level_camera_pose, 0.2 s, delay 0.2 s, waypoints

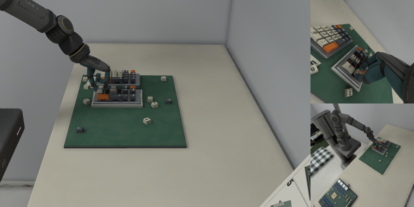R -153 555 1100, 0 100 0, 100 0 3, 4, tips 13 27 104, 14 50 105, 5 37 53. Base. Camera 607, 1 48 88, 100 -3 0
R462639525500600500600500503004t500500500i500500500m500500500 B500500500

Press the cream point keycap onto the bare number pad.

R462640525500600500600500503000t501511496i501490497
